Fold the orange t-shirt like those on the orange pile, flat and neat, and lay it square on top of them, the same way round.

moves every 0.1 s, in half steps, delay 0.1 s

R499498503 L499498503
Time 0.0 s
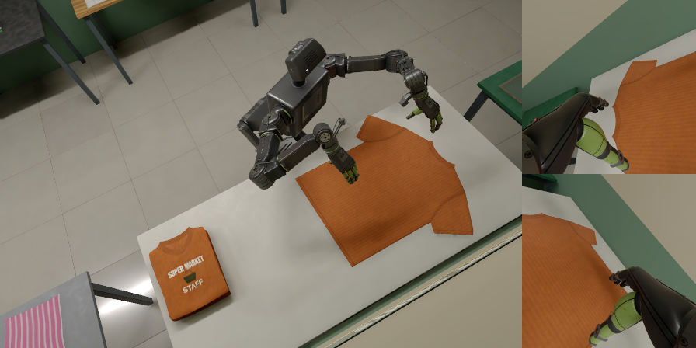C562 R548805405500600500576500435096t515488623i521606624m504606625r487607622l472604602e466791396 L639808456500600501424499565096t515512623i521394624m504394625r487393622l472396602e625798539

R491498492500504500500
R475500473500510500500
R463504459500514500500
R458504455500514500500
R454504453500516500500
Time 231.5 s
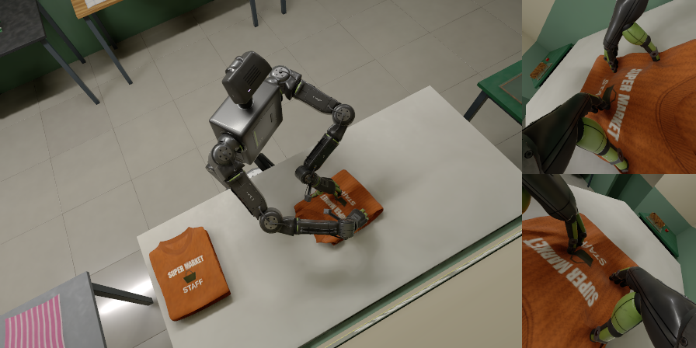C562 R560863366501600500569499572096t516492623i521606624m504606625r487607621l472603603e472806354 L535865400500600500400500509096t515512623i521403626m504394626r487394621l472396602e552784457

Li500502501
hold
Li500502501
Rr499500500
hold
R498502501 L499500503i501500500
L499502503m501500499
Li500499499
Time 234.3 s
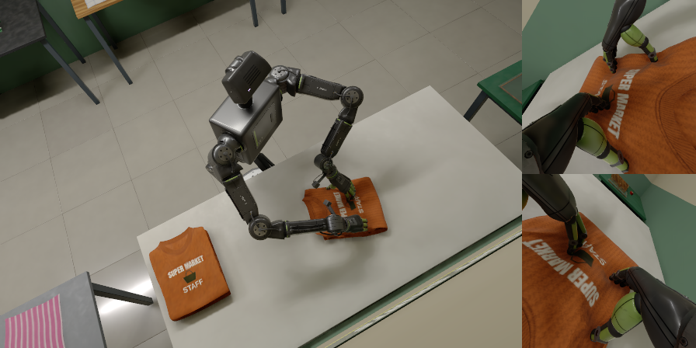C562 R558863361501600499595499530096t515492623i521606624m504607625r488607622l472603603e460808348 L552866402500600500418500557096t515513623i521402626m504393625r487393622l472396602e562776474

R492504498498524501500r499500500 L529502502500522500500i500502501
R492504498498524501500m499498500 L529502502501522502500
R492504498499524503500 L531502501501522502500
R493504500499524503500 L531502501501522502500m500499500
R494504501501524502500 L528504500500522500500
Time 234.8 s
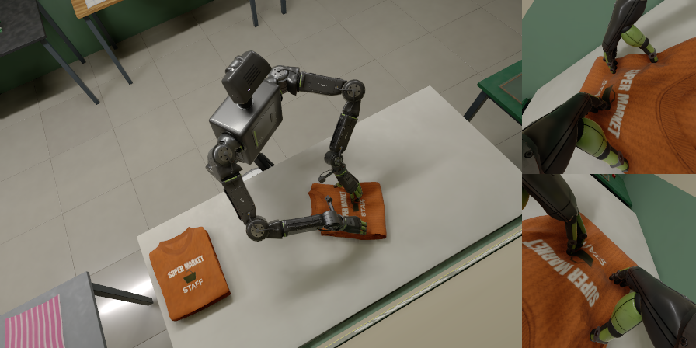C562 R557864360501600499600499508096t516492623i521606624m504606625r487607622l472603603e457810347 L560865402500600500433501574096t515512623i521404627m505394626r487394621l472396602e564773481

R494504501500522500500m500498501r501500500 L528504500500520500500i500500499
R492504502498522501500 L527502498501520502500i500499500m499499500
R492504502499522503500 L527502498501520502500
R495504503501522502500 L527502498501520502500i500502501
R495504503501520502500 L527504498501520502500i500501500
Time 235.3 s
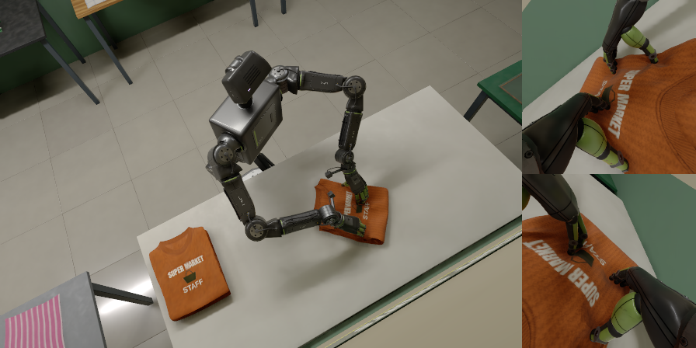C562 R556864361501600499599499489096t516492623i521606624m504607625r488607622l472603603e456812348 L567865401500600499448501585096t515512623i521403627m504394626r487394621l472396602e565770483

R493504504499520503500 L524504498502518499500i500499499
R495504503498520501500 L522502499502516499500m500499499
R496504505500518500500 L520504498503516501500
R496504505501516502500 L520504498501516502500
R496504505501516502500m499498501 L520502498501514502500r500499500
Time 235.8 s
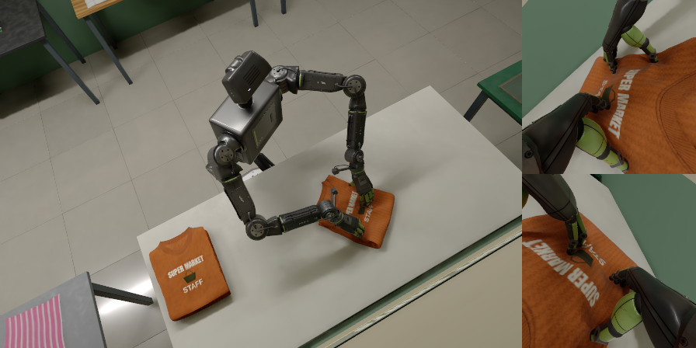C562 R556864362501600499597498474096t516492623i521606624m504606625r488607622l472603603e456814350 L572865400500600499461501592096t515512623i521403626m504394625r487394621l472396602e564767480

R496504505501514502500 L515504498503512501500i500501501
R496504505501514502500 L515502498502510499500i499502501m499499501
R496504505499512503500t501500500 L513502499502510499500
R496504505499510503500m499497500 L512504500503510501500m499500501
R496504505501510502500e504506507 L511502498503508501500t501500500e508526514
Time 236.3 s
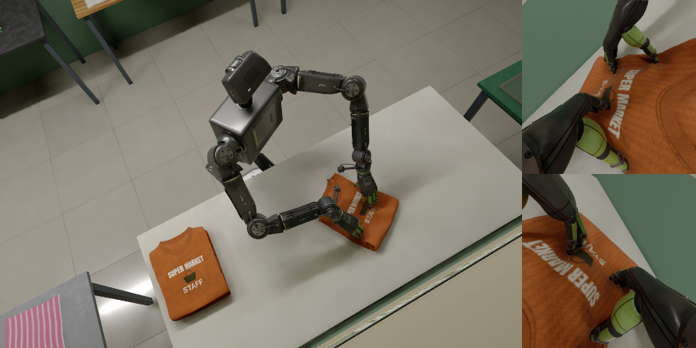C562 R555864363501600499593499463096t516492623i521606624m504607626r488607622l472603603e458816352 L577865399500600499472501596096t515512623i521403626m504393625r487393621l472396602e561762474

R498504504500508500500 L506502499503506501500i500501500
hold
Rm500498500 Lt499500500
Rm500499500 L497504502t499500500i500501500m500501500
hold
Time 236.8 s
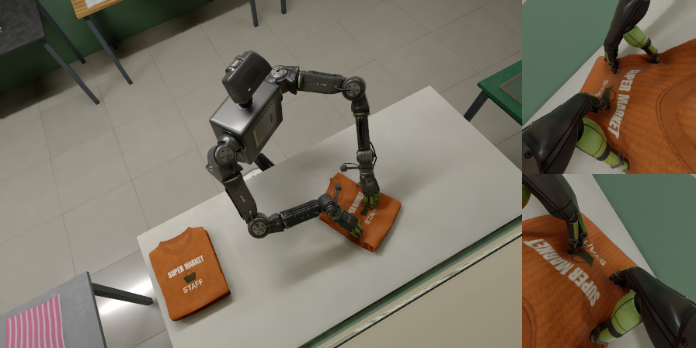C562 R555864363501600498591499459096t515492623i521606624m503605625r488607622l472603603e458816352 L579865398500600499476501597096t516512623i520403626m503393625r487393621l472396602e563766477

Rm500499501
Li500502501
Rm500499501
Ri500499500 Li501501500m500501500
hold
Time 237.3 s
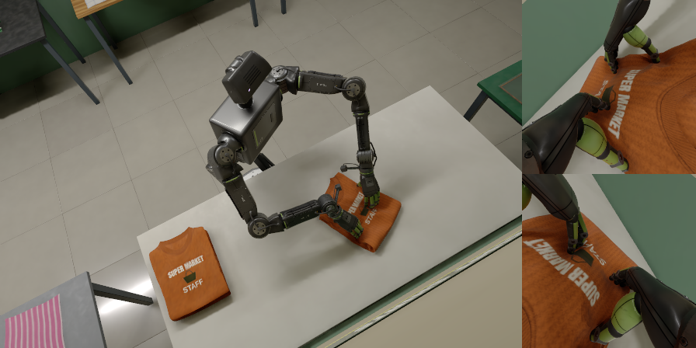C562 R555864363501600498591499459096t516491623i521606624m503606626r488607622l472603603e458816352 L579865398500600499476501597096t515512623i520404627m504393625r487393621l472396602e563766477

Rm501500500 Li501500500
Ri500501500
Lm500501501
hold
Ri500499500 Lm500502501
R498504501 Li500499500
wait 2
Li500499499
Li500498499m501502500
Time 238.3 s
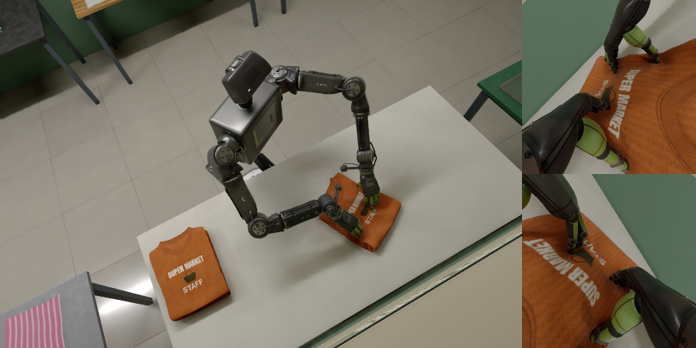C562 R555864363501600498591499459096t516492623i521606624m504606625r488607622l472603603e458816352 L579865398500600499476501597096t515512623i521403627m504393625r487393621l472396602e563766477

Li500497499
Li500498500
Ri500498500m500501500 Li500499500
Ri500499501
Lm500502501
Li501499500
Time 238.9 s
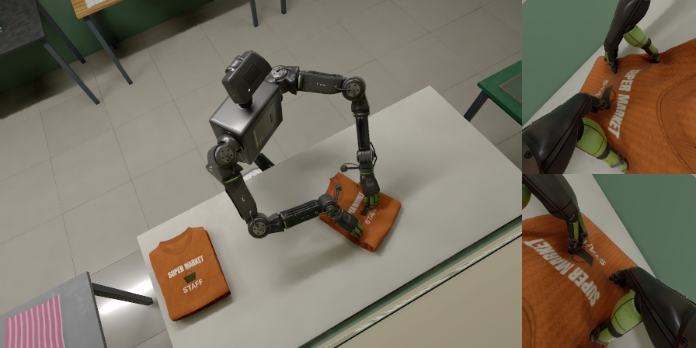C562 R555864363501600498591499459096t516492623i521605624m504606625r488607622l472603603e458816352 L579865398500600499476501597096t515512623i521402626m504393625r487393621l472396602e563766477

hold
Ri500501499
Lm500503500
Li500499499
B498500499
Ri500504498 Li500498499 B497500498
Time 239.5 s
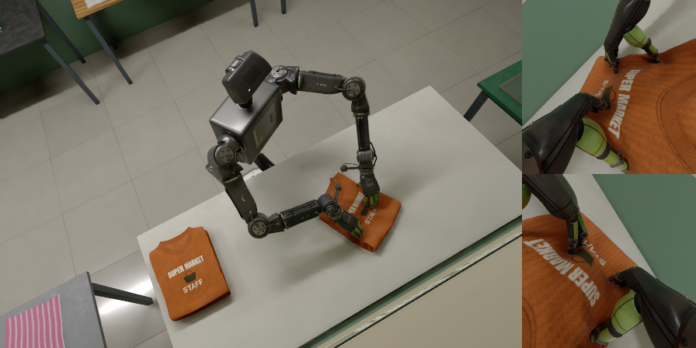C562 R555864363501600498591499459096t516492623i521603625m504606625r488607622l472603603e458816352 L579865398500600499476501597096t515512623i521402626m504394625r487393621l472396602e563766477

B496500497
Rr499500500 Li500499500m500502501 B495500496
Ri500505498 Li500501501 B494500496
Li500502501 B494500496
Ri500505498r500499500 B493500495
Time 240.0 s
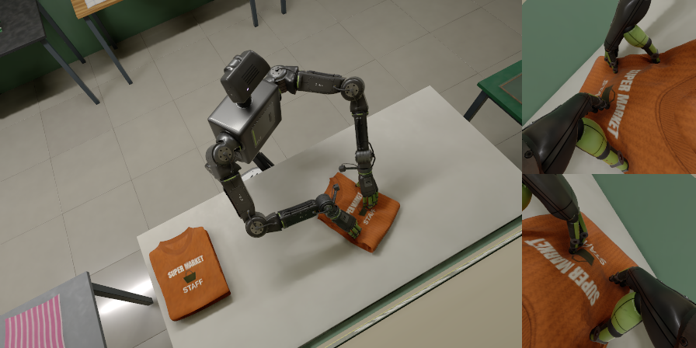C562 R552864363501600498591499458096t516492623i521605625m504608625r487607622l472603603e454816354 L576865398500600499477501597096t515512623i520401626m504393625r487393621l472396602e560766477

Rm500498501 Li501502500 B493500494
Li501501500 B492500494
Rt499500500 B491500494
Rm500497501 B490500493
Li501501501 B490500493
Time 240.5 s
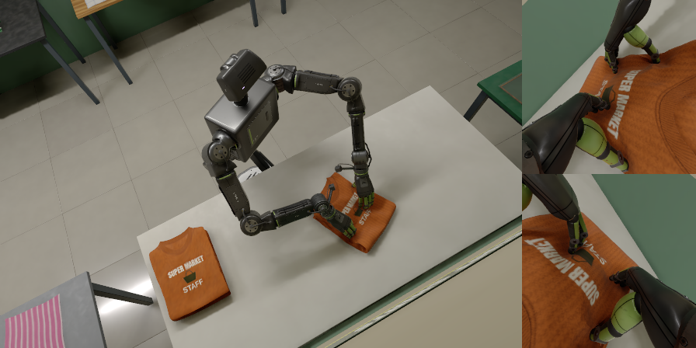C562 R546864364501600498590499456096t516493623i521606624m504608625r488607621l472603603e448816356 L571865398500600499479501598096t515512623i521402626m504394625r487393621l472396602e557766477

B490500493
Rm500497500 B490500493
Li500500499m501501501 B490500492
Rm500496500 Li500499499 B489500492
Li500497499m501501500 B489500492
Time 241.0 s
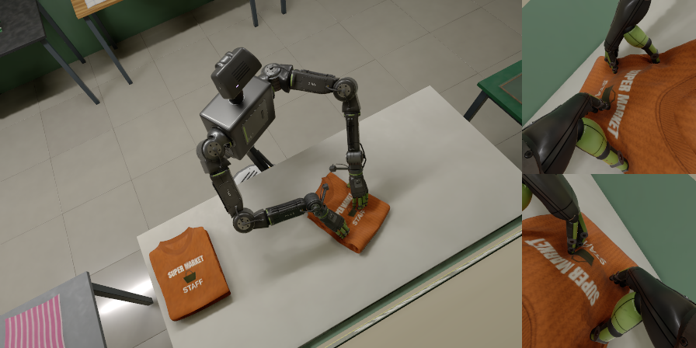C562 R539864364501600498588499453096t516493623i521606624m504607625r488607622l472603603e440816360 L565865397500600499482501598096t515512623i521403626m504394626r487393621l472396602e553766477

Li501497499 B489500492
Li501499500 B489500492
B489500493
B490500493
B490500493
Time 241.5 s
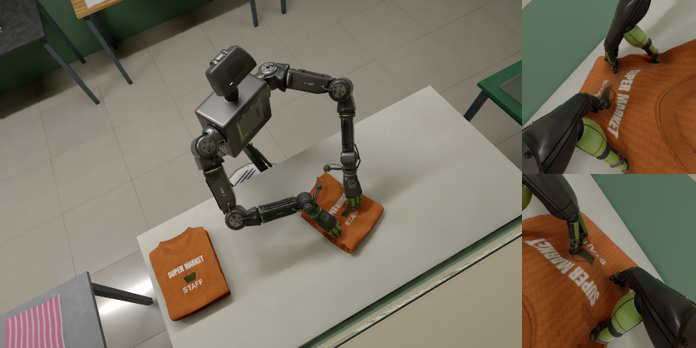C562 R531864365501600498587499451096t516493623i521606624m504606625r488607622l472603603e432816363 L558865397500600499485501599096t515512623i521401626m504393625r487393621l472396602e548766477

Ri501502499m499497501 Li500501500 B490500493
Lm500502501 B491500493
B492500493
B492500494
Li500501500 B492500495
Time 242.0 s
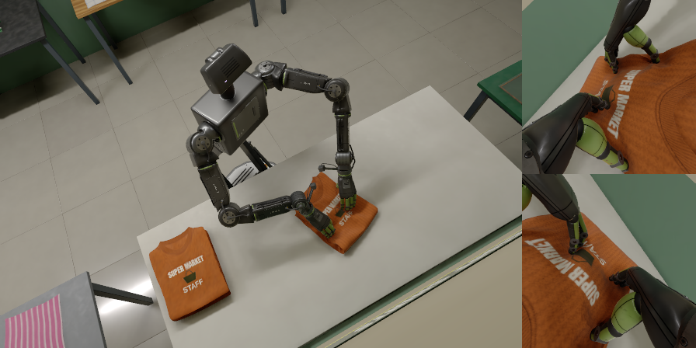C562 R525864365501600498586499448096t516493623i521605625m504606625r488607622l472603603e426816366 L552865397500600499488501599096t515512623i521402626m504394626r487393621l472396602e545766477

B493500495
Ri500504498m500498500 Li500502501 B494500496
Lm500502500 B495500496
Ri500505498 Li500502501 B496500497
B496500497
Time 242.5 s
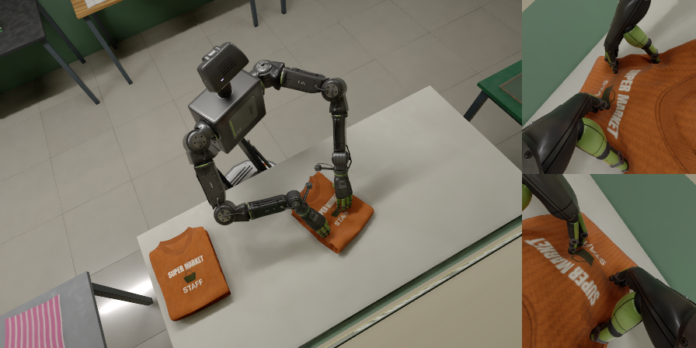C562 R520864366501600498585499447096t516493623i521605624m504606625r488607622l472603603e422816368 L548865397500600499489501599096t515512623i520403626m504394625r487393621l472396602e542766477

Rm500499501
Li501500499m501501500 B498500499
Li501499499
Rm499497501 Li501498499
Ri500502499 Li500501501 B499500499
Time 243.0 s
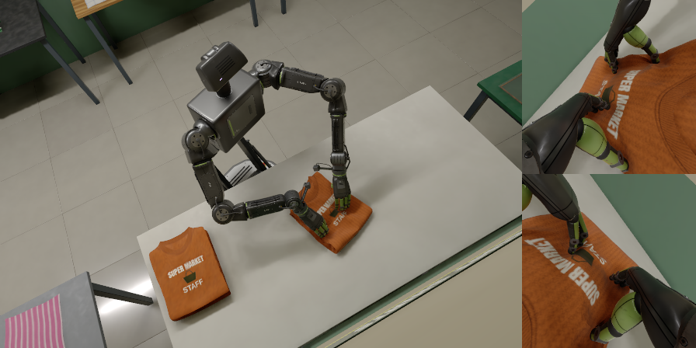C562 R519864366501600498585499447096t516493623i521607624m504607625r488607622l472603603e421816369 L547865397500600499490501599096t515512623i521402626m504394625r487393621l472396602e542766478

Ri501500500 Li500502501 B498500498
Ri500499500 Li500501501 B497500498
Rm500497500 Li501500500m501501501 B496500497
B495500497
Ri500503499 Li501499499 B494500496
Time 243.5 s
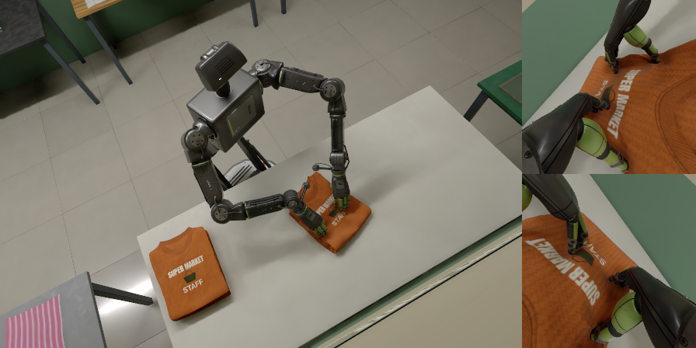C562 R517864366501600498584499446096t516493623i521603625m504606626r488607622l472603603e419816370 L546865397500600499490501600096t515512623i521402627m504394625r487393621l472396602e541766478

Ri500505498 Li501495498 B494500495
Li501493497 B493500495
Ri500504498m500499500 Li501491497 B492500495
Li501490496m500501500 B491500494
Ri500505498 Li501490496 B491500493
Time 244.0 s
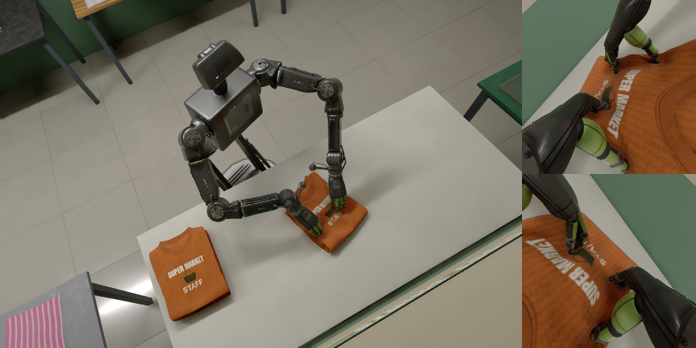C562 R513864367501600498583499445096t516493623i521604625m504606625r488607622l472603603e415816372 L542865398500600499492501600096t515512623i521402627m504393625r487393621l472396602e538766478

Rm500498501 Li501490496 B491500493
Ri500505498 Li501491497 B490500493
Li500492497 B490500493
Li500493497 B490500492
Lm500503501 B489500492
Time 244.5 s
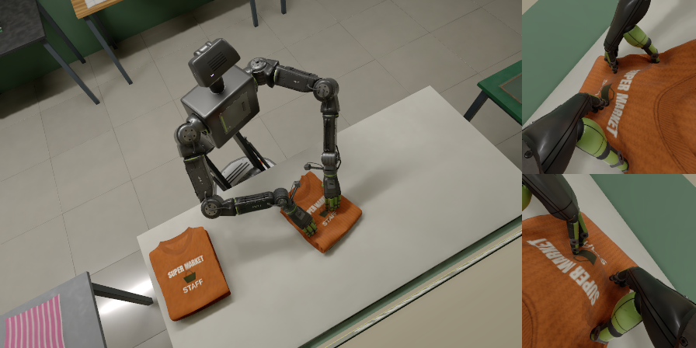C562 R506864368500600498582499442096t516493623i521606624m504607625r488607622l472603603e408816376 L536865398500600499495501600096t515512623i522392623m504392625r487392621l472396602e534766479

Li500498499 B489500492
Li500499499 B489500492
Lm501503501 B489500492
Rm500497501 Li500499499m501503501 B489500493
B490500493
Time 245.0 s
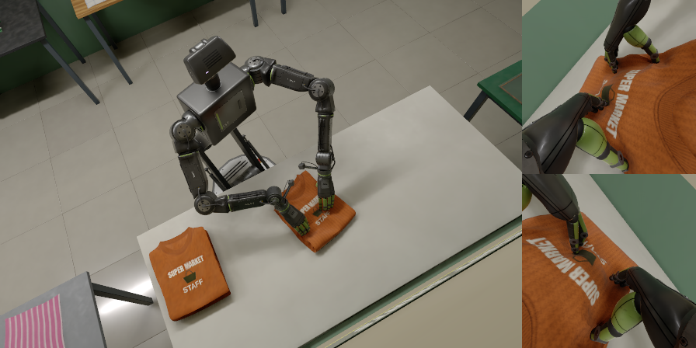C562 R497864370500600498580499440096t516493623i521606624m504607625r488607622l472603603e399816381 L528865399500600499498501600096t515512623i521394624m504393625r487393621l472396602e529766479

B490500493
Ri500502499m500497500 B490500493
Ri501500500 B490500493
Ri501500500m500497500 B491500493
Ri500501500 B492500494
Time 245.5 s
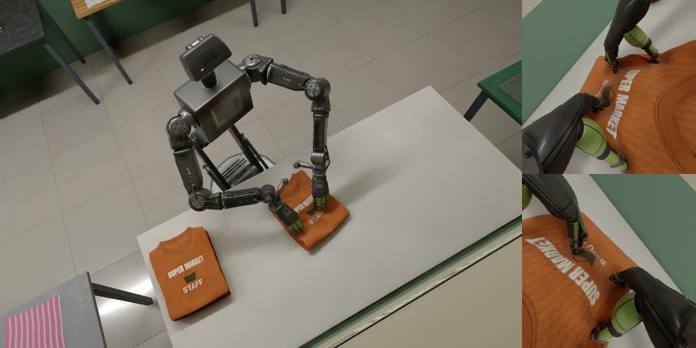C562 R491864372500600498578499438096t516493623i521605624m504606625r488607622l472603603e394816385 L523865400500600499500501600096t515512623i521395624m504394626r487393621l472396602e526766480

Li501496499m501502500 B493500495
B493500495
B494500496
B495500496
Li501500500 B496500497
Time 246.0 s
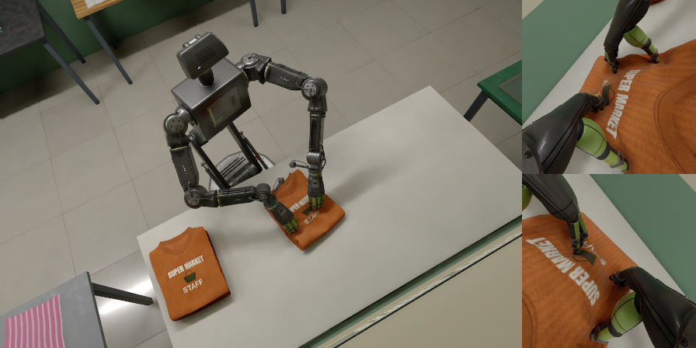C562 R486864373500600498577499436096t516493623i521606624m504606625r488607622l472603603e389816388 L518865400500600499502501600096t515512623i522392623m504394625r487393621l472396602e523766481

Rm500498501 Li500501500 B496500497
hold
Lm501502501 B499500499
Li499501501
B499500499
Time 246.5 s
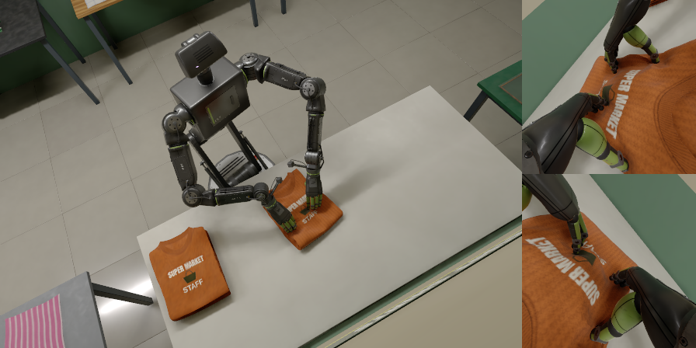C562 R484864374500600498577499436096t516493623i521606624m504606625r488607622l472603603e387816389 L516865401500600499503501600096t515512623i522392623m504394625r487393621l472396602e521766481

Li500502501 B498500499
Li500502500 B498500499
Ri500499500 Li500502500m501501500 B497500498
B496500497
Li500502500 B495500496
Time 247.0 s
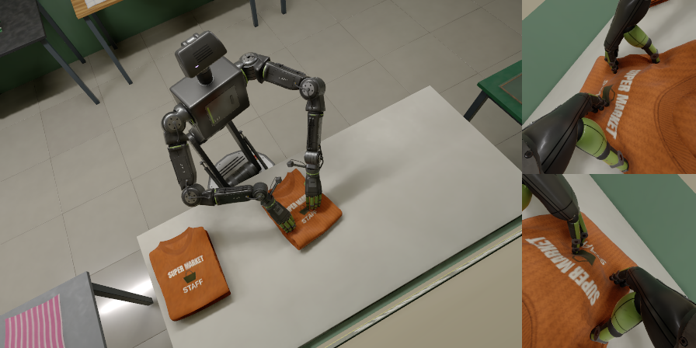C562 R483864374500600498576499435096t516493623i521606624m504606625r488607622l472603603e386816390 L515865401500600499504501600096t515512623i521395624m504394625r487393621l472396602e521766481

Li500504501 B494500496
Rm499498500 Li500506502 B493500495
Li500508503 B493500495
Li500508503 B492500494
Li500505501 B491500494
